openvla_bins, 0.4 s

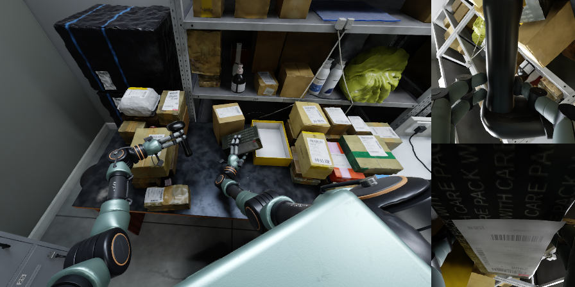R 138 14 920, 41 -72 55, -44 -69 -57, 116, tips 0 -67 146, 12 66 147, -12 66 147. L -149 -35 716, 81 -41 41, -47 -5 88, 41, tips 0 30 146, 12 -28 147, -12 -28 147. Camera 1571, 0 -63 -78

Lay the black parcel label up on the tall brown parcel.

128 128 128 128 128 128 206 128 133 128 128 122 128 128 122 128 128 128 128 128 128 128 51 128 128 128 128 128 128 128 128 128
